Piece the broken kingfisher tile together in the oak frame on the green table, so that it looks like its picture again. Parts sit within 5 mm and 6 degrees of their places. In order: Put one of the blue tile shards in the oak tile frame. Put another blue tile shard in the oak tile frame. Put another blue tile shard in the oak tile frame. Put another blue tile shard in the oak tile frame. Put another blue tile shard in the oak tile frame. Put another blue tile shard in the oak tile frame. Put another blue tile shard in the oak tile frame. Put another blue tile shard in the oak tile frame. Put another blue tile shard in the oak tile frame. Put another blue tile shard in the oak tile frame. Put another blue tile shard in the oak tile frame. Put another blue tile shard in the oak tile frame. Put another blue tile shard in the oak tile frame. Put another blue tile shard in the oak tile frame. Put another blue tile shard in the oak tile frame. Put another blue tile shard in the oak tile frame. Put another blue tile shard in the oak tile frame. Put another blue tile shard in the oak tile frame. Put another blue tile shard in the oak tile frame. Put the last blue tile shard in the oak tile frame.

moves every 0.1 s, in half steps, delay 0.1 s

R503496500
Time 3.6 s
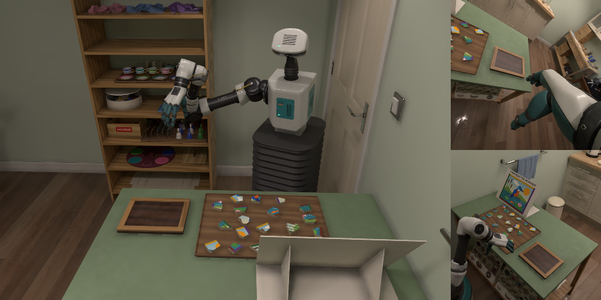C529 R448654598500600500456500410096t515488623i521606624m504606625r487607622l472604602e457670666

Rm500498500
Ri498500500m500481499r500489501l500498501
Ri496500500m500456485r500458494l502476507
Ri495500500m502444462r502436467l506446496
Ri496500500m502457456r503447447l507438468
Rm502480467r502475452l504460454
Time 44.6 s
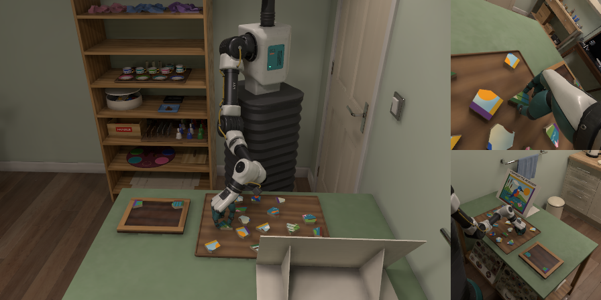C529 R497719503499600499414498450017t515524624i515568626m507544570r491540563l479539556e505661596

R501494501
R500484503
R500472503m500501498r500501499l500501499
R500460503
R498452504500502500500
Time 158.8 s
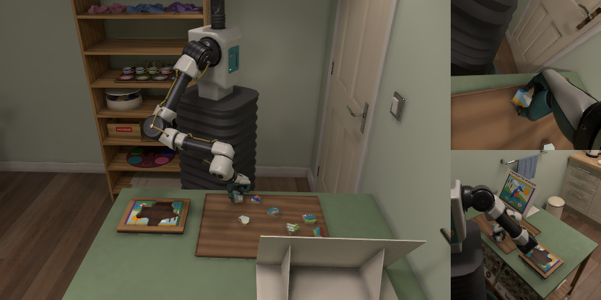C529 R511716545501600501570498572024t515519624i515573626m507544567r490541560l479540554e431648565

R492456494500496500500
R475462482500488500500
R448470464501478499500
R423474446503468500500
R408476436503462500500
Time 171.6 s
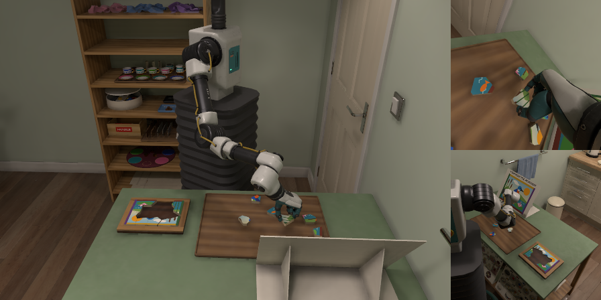C529 R554709501501600500595499531025t515519624i515574625m507545567r490541559l478540553e485652553

R410486515503460500500
R412488514501458501500
R415490514500458500500
R415490514500460500500
R413490515501460501500
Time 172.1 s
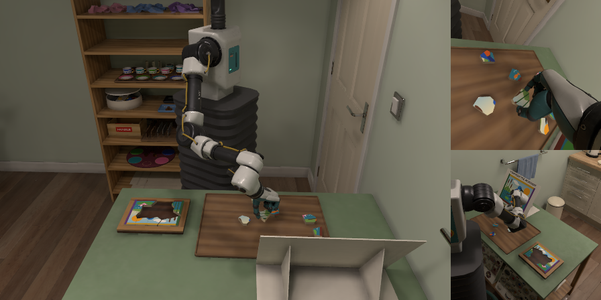C529 R531706504501600500577499564025t515519624i515574625m507545567r490541559l478540553e465648548

R412492514501460501500
R415494514501460501500
R415496514500460500500
R415496514500460500500
R413496512501460501500
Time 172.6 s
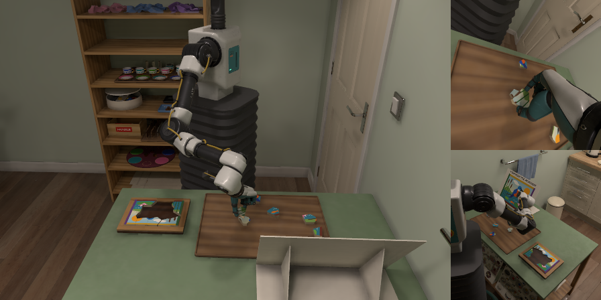C529 R509706508501600500551499586025t515519624i515574625m507545567r490541559l478540553e451643545

R415498514501460501500
R415500514501460501500
R415500514501460501500
R413500512501460501500
R415502514500460500500
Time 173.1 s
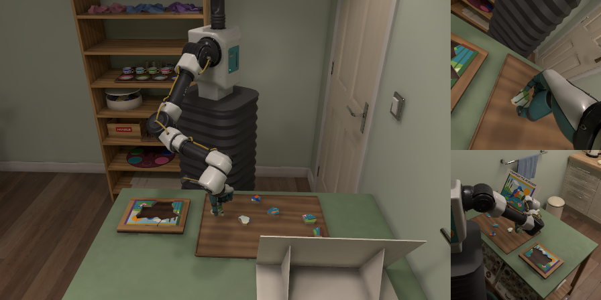C529 R488706511500600501519499598025t515519624i515574625m507545567r490541559l478540553e440636544

R415504514500460500500
R415504514500460500500
R415504514501462501500
R415506514500462503500
R415508514499460501500
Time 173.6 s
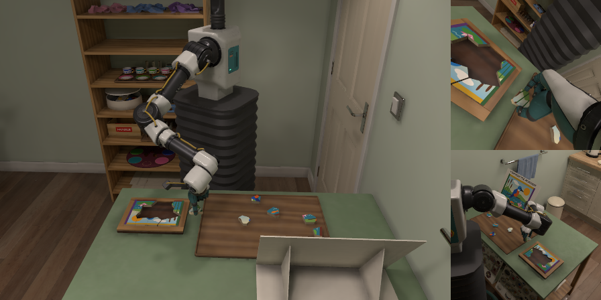C529 R466708514500600501485499599025t515519624i515574625m507545567r490541559l478540553e428626544

R417510514500460500500
R423510511500464500500
R436510510500470500500
R453508508499478501500
R469508507500484503500
